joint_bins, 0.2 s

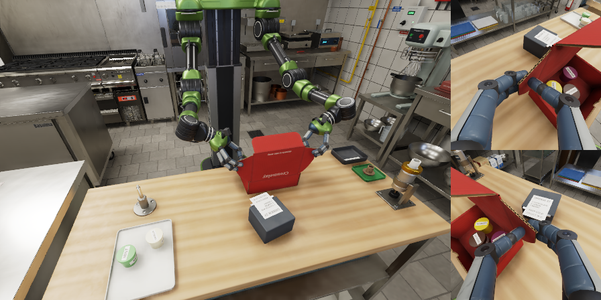R joints 9 49 44 64 -97 24, 819 -145 175, 61 55 -57, 67 -75 0, 9, tips 0 -10 145, 12 10 146, -12 23 147. L joints 10 51 41 64 -98 22, 820 161 175, 61 -55 -58, -67 -74 0, 4, tips 0 11 144, 12 -4 145, -12 -15 146. Torso joints 640. Base. Camera 1401 -328 672, -79 18 -58, 22 97 -1

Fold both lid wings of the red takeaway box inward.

128 128 128 128 128 128 6 128 134 126 128 128 128 128 124 128 128 128 128 128 128 128 0 128 128 128 128 128 128 128 128 128 128 128 128 128
